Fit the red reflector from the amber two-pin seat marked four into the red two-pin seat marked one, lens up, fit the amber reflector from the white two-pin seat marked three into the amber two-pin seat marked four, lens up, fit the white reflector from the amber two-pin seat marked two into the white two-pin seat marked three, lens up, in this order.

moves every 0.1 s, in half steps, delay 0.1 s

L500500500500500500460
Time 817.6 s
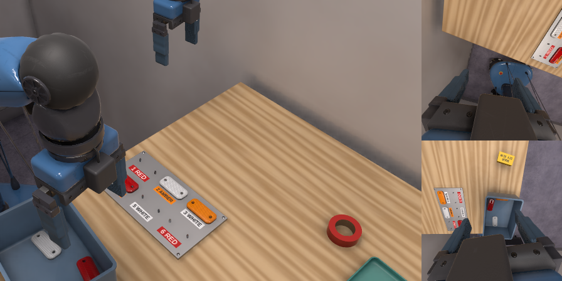C544 R467630347500600500443500418094e397590380 L491644467500600500443500417094e418609490

R500498500 L496500493500500500460
L493500482500502500460
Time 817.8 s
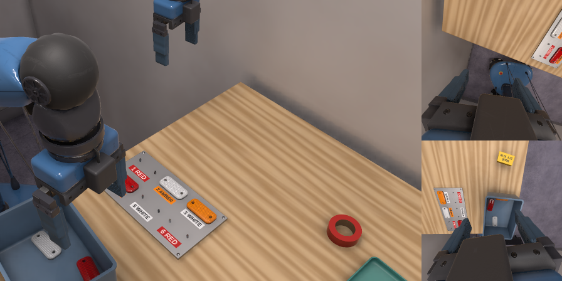C544 R467630347500600500443500418094e397590380 L491644467500600500444500417094e418609490

R502496499 L484500463
R502494499499500498500 L476502441500504500462
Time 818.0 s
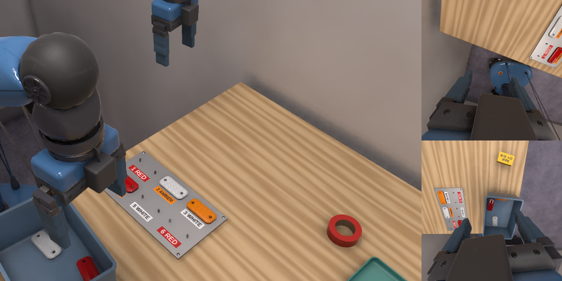C544 R467630347500600500443500418094e397590380 L489645465500600500443500418073e418609490

R502494499 L470502423500506500500
R503492500499500496500 L466504411500508500500
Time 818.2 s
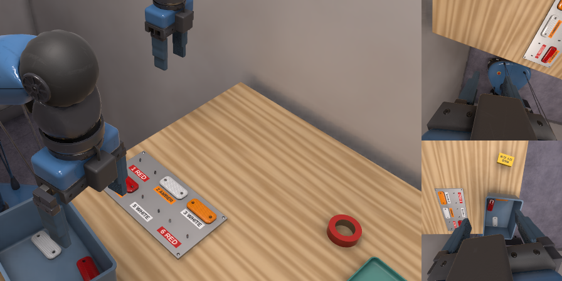C544 R468629347501600499443500418094e397590380 L486645457500600501441500419044e417609489

R504490499 L462506406498508501500
R503490497499500496500 L462506406498508501500
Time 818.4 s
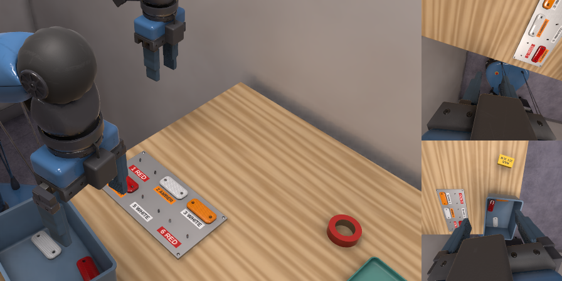C544 R468629346502600499443500418094e397590380 L482645447500600501439501421042e417609488

R504490499 L463506405497508500500
R504490499497500497500 L463506405497508500500
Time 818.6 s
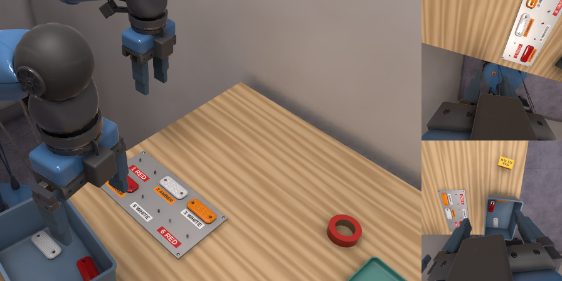C544 R468627346504600498443501418094e397590380 L478646437500600501437501423042e418609485

R504488499497500497500 L464508407500508500500
R503490497 L467510410500508500500
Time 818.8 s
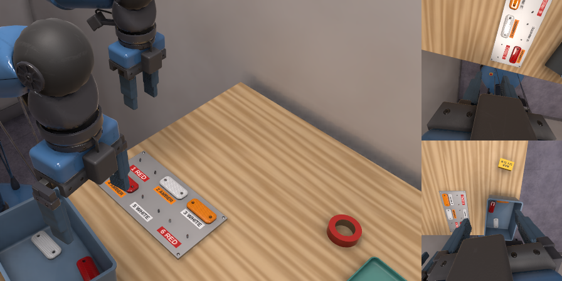C544 R469626346505600497443501418094e397590380 L474647426500600500434501425042e419609482

R503492497500500497500 L470514423498506501500
R503494497 L475514437498506501500
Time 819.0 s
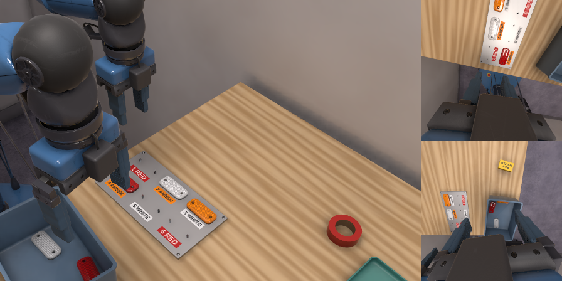C544 R469625346505600497443501418094e397590380 L470648417500600501432501427042e420608477

R502494499499500498500 L483514456
L490512477497504500500
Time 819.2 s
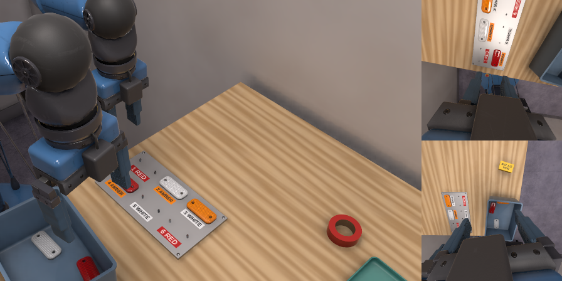C544 R470625345506600497443501418094e397590380 L468650411500600501431501428042e421607474

R500498503 L495510491
L499504498
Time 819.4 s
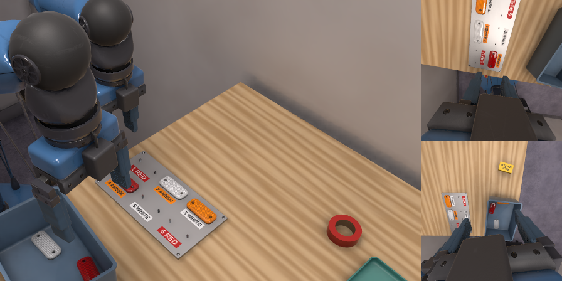C544 R470625345507600497443501418094e397590380 L467652409500600500430500429042e421606473

hold
hold
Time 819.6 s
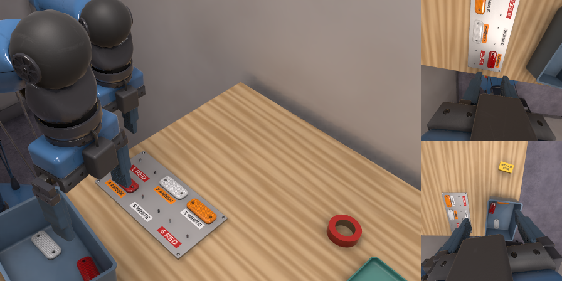C544 R470624346507600497443501418094e397590380 L467652408500600500430500429042e421606473

L500500500
R500508500e500510500 L500508500e502508499
R500522500e500524500 L500522500e502524499
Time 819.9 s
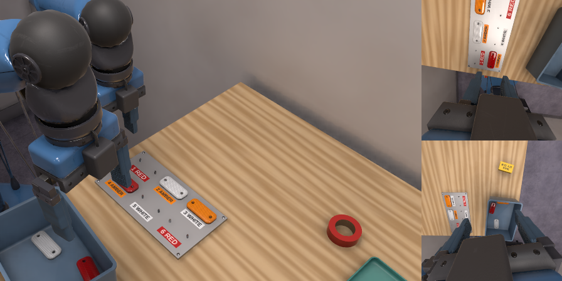C544 R470624346507600497443501418094e397590380 L467652408500600500430500429042e421606473

R500538500e498538501 L500536500e500536500
R500548500e496544501 L500548500e500540500
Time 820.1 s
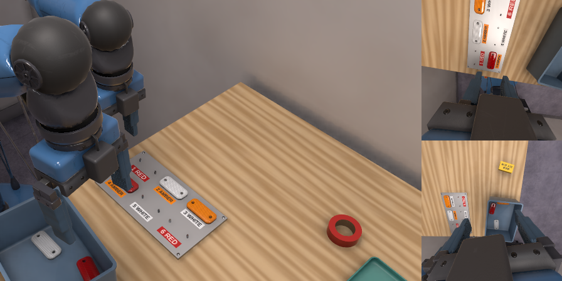C544 R470627346507600497443501418094e397592380 L467654408500600500430500429042e421609473

R500550500e496544501 L500552500e498542501
R500546500e498542501 L498546501e500542500
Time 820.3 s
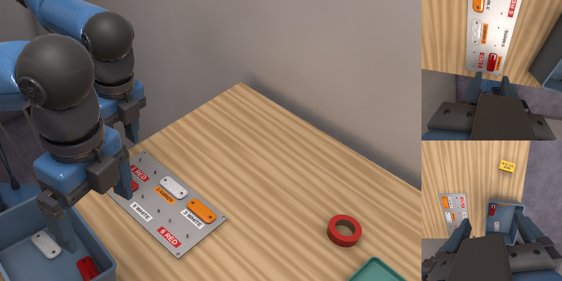C544 R470632346507600497443501418094e397597380 L467660408500600500430500429042e421613473

R500540500e500542500 L498538501e500540500
R498538501e498542501 L500538500e502540499
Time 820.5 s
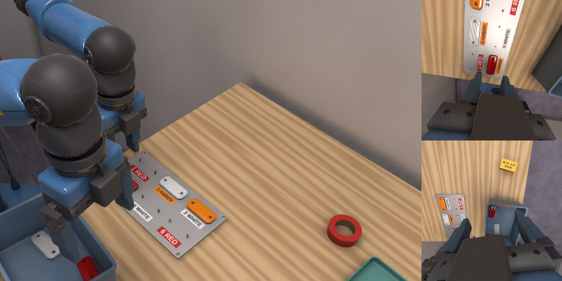C544 R470638345507600497443501418094e397602380 L467665408500600500430500429042e421618473

R498538501e498542501 L500540500e502540499
R500538500e500542500 L500540500e500540500
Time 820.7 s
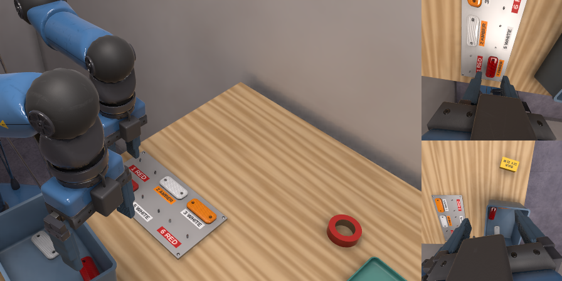C544 R470642346507600497443501418094e397606380 L467670408500600500430500429042e421623473

R500538500e500542500 L500538500e500540500
R500534500e500540500 L500532500e502540499
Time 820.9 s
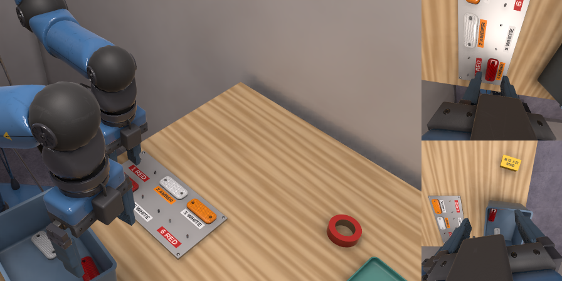C544 R470647346507600497443501418094e397611381 L467674408500600500430500429042e421627473

R500522500e502532499 L500520500e502532499
R500506500
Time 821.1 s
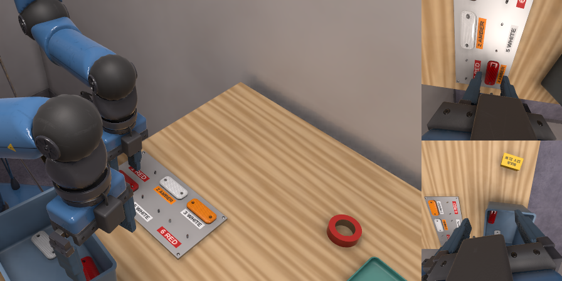C544 R470651346507600497443501418094e397615380 L467678408500600500430500429042e421632473

hold
hold
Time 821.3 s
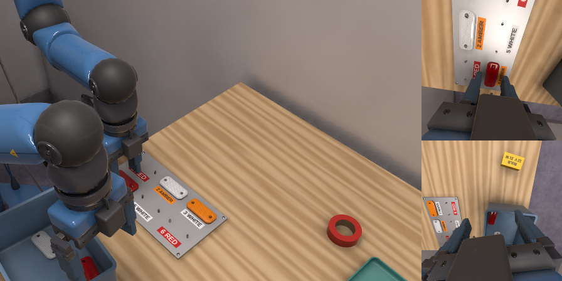C544 R470652345506600497443501418094e397617380 L467679408500600500430500429042e421634473

hold
hold
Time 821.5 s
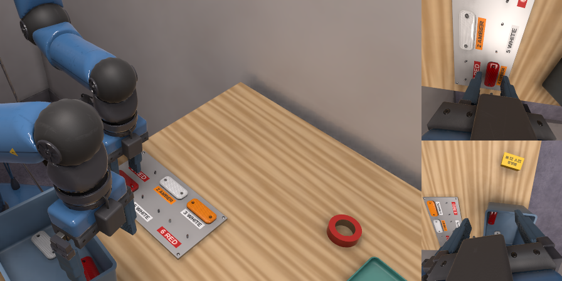C544 R470651346507600497443501418094e397617380 L467679408500600500430500429042e421634473

L498508501
L498516501
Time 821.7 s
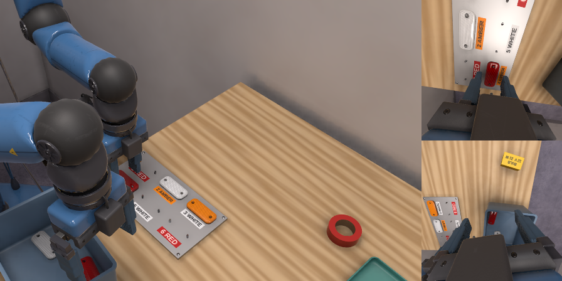C544 R470652346507600497443501418094e397617380 L467679408500600500430500429042e421634473

L498518501
L500518500
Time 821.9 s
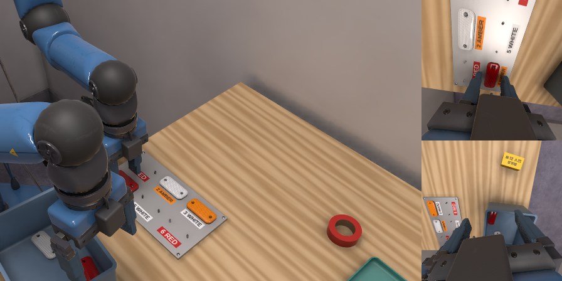C544 R470652345507600497443501418094e397617380 L467681408500600500430500429042e421634473

L500512500
L500508500
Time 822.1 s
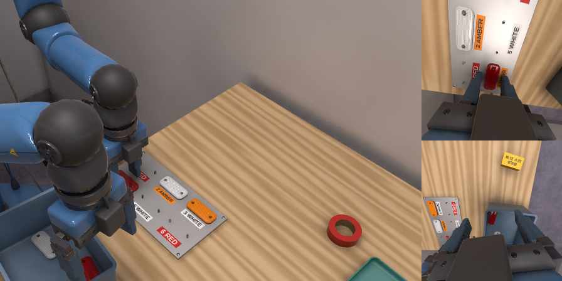C544 R470652346507600497443501418094e397617380 L467683408500600500430500429042e421634473

hold
hold
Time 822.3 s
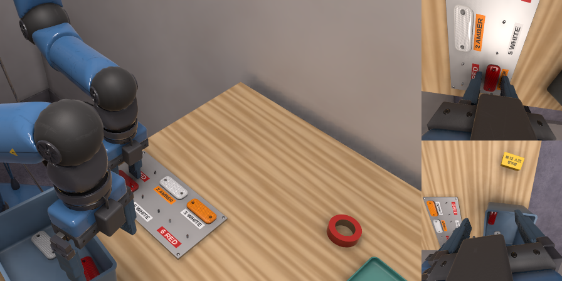C544 R470652346507600497443501418094e397617380 L467684408500600500430500429042e421634473

L500498500500500500475
hold
hold
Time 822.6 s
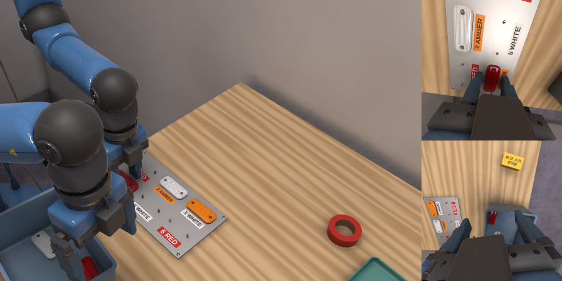C544 R470652346507600497443501418094e397617380 L467684408500600500430500429042e421634473

hold
hold
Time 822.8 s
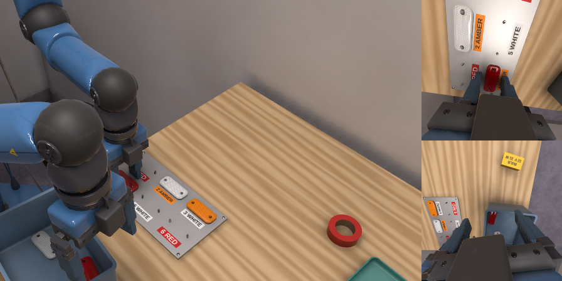C544 R470652346507600497443501418094e397617380 L467684408500600500430500429041e421634473

hold
L500498500
